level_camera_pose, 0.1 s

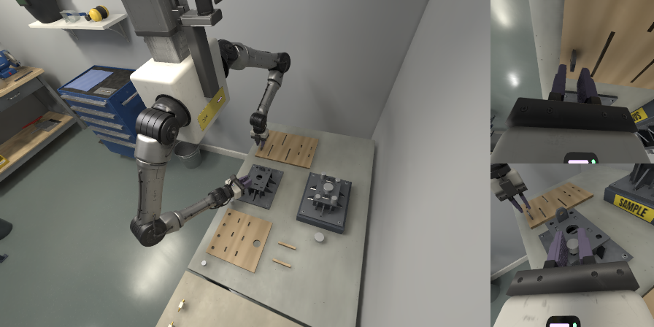R -109 908 646, 78 18 59, 60 -1 -80, 21. L -32 961 955, 0 100 0, 92 0 -40, 22. Base. Camera 1022, -10 76 64, 99 13 0
R473727411578518559560499420021 L492740489500600500592500460022 B500500500

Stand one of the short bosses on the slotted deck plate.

R473729413579515559560500420000
